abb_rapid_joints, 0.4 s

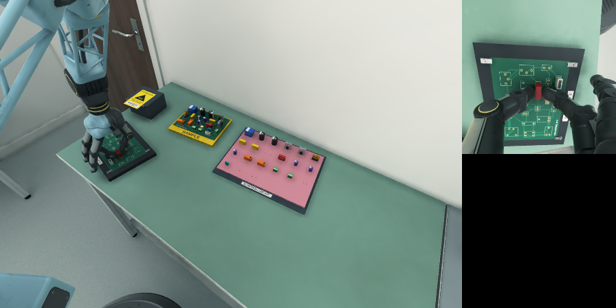R joints 31 52 44 114 -54 39 -88, 636 48 43, -5 4 -100, -72 69 7, 11, tips 0 -20 176, 30 95 176, 0 15 178, -30 95 176. Torso joints 561. Camera 96 -399 674, 66 4 -75, 7 -100 1
MoveAbsJ [31.0,52.4,44.1,114.4,-53.9,39.4,-88.3], vmax, fine, tool0;
g_MoveTo 11.3;
Set_thumb [0.0,-19.6,175.7];
Set_index [30.3,95.0,176.4];
Set_middle [0.0,15.0,178.0];
Set_ring [-30.3,95.2,175.9];
Set_torso [561.0];

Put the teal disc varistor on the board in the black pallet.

MoveAbsJ [35.3,48.8,45.6,115.4,-49.8,40.5,-88.4], vmax, fine, tool0;
g_MoveTo 24.8;
Set_thumb [0.0,-25.6,175.7];
Set_index [30.3,122.2,158.9];
Set_middle [0.0,22.7,178.0];
Set_ring [-30.3,121.8,159.1];
